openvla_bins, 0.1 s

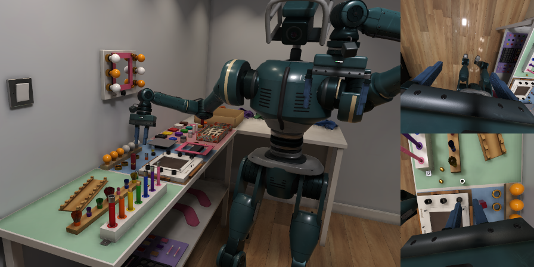R -266 37 1323, -10 99 -6, -98 -9 16, 27. L 322 -66 726, -5 96 27, -88 -18 44, 110. Base. Camera 556, 5 -96 -27

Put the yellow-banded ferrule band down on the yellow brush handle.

129 124 146 129 139 130 63 128 128 128 128 128 128 255 128 128 128
